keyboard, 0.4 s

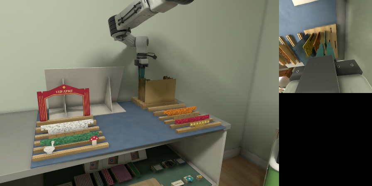R 18 241 1289, 0 100 0, -42 0 91, 12. Base. Camera 427, 1 26 97, 100 -3 0

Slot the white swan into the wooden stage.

> a14 r78 s30 e7 l1
